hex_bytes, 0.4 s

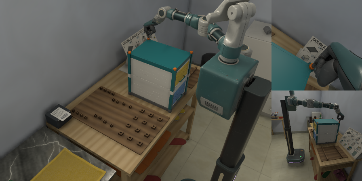R 91 852 1617, -2 100 0, -82 -1 57, 0, tips 21 44 80, 18 45 124, 6 44 75, -10 40 67, -22 38 60. Base. Camera 2010, 0 64 77, 100 0 0

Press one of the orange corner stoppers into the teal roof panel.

86282A68C80180F7CAFFF8008008007FB81C7FD800800800800800800800800800800800800
